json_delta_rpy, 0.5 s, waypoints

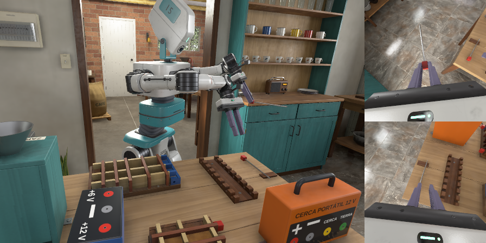R 518 -83 134, 48 -31 -82, -54 -84 0, 26. L 492 215 232, 57 0 -82, 0 -100 0, 19. Base. Camera 747 -1049 486, -46 83 -31, 87 49 4

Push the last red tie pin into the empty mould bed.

{"right": {"position": {"x": 6.2, "y": 35.5, "z": -64.4}, "rotation": {"roll": 0.0, "pitch": -0.1, "yaw": -8.3}}, "left": {"position": {"x": 0.1, "y": -0.1, "z": 0.4}, "rotation": {"roll": -0.1, "pitch": 0.0, "yaw": 0.0}, "grip": 0.00}, "base": {"forward": 0.1, "left": 0.0, "turn_left": 0.0}}
